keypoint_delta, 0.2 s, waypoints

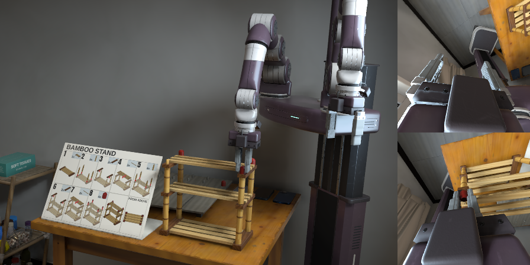R 162 412 1536, 1 100 1, -93 1 36, 20. L 432 269 1394, 0 100 -1, -45 1 89, 94. Base. Camera 695, 1 19 98, 100 -5 0

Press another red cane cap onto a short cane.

R500504499520500494481500509 L500500500 B500500500
